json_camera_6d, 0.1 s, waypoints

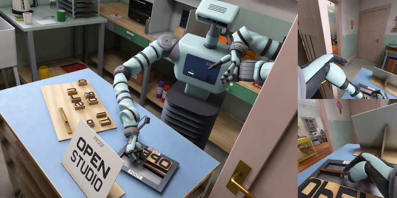R -24 254 958, 58 81 3, -52 40 -75, 0, tips 13 32 105, 13 48 106, 6 38 55. L 246 -93 864, -79 60 13, -23 -48 85, 81, tips 13 10 103, 18 -89 104, 3 -89 105. Base. Camera 771, 15 -82 -55
{"right": {"position": [-0.024, 0.254, 0.958], "rotation": [0.621, -0.424, -0.659, -0.523, 0.401, -0.752], "gripper": 0.000, "thumb": [0.013, 0.032, 0.105], "index": [0.013, 0.048, 0.106], "middle": [0.006, 0.038, 0.055]}, "left": {"position": [0.246, -0.093, 0.864], "rotation": [-0.572, -0.636, -0.518, -0.229, -0.483, 0.845], "gripper": 0.081, "thumb": [0.013, 0.010, 0.103], "index": [0.018, -0.089, 0.104], "middle": [0.003, -0.089, 0.105]}, "base": [0.000, 0.000, 0.000]}

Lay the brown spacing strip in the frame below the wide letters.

{"right": {"position": [-0.023, 0.257, 0.959], "rotation": [0.619, -0.429, -0.658, -0.521, 0.403, -0.752], "gripper": 0.000, "thumb": [0.014, 0.039, 0.103], "index": [0.014, 0.040, 0.103], "middle": [0.006, 0.038, 0.055]}, "left": {"position": [0.246, -0.093, 0.864], "rotation": [-0.574, -0.636, -0.516, -0.227, -0.482, 0.846], "gripper": 0.081, "thumb": [0.013, 0.010, 0.103], "index": [0.018, -0.089, 0.104], "middle": [0.003, -0.089, 0.105]}, "base": [0.000, 0.000, 0.000]}
